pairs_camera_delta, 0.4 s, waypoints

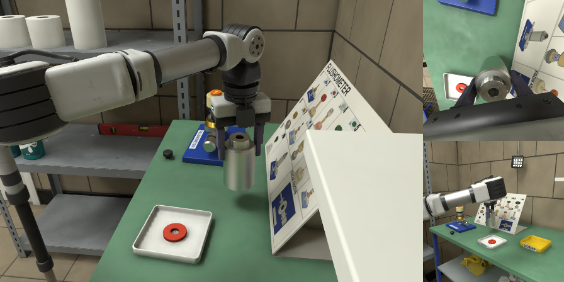R 59 22 687, 2 88 48, 98 -12 18, 67. Base. Camera 477, -1 -88 -47

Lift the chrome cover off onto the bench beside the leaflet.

position x=+5 y=+56 z=-2 rotation rx=+0.2 ry=+16.1 rz=+8.7 grip=-11 | base forward=+0 left=+0 turn_left=+0.0
